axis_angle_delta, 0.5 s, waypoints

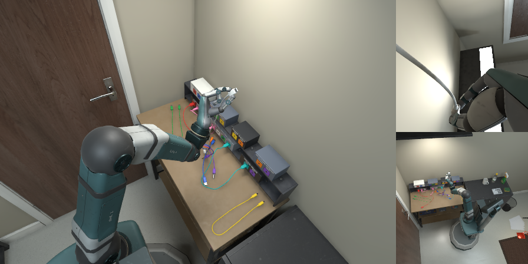R 214 -529 515, -31 -83 47, 76 8 64, 2, tips 15 35 124, 16 61 125, 7 44 63. Base. Camera -203 -142 977, 54 -35 -76, -52 -86 3

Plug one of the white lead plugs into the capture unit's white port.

position: 0.5 1.8 6.8; rotation: -0.90 -0.35 0.26 4.6; gripper: 0.0; thumb: 0.3 2.3 -0.9; index: 0.5 -2.4 -1.0; middle: 0.0 0.0 0.0
base: 0.0 0.0 0.0
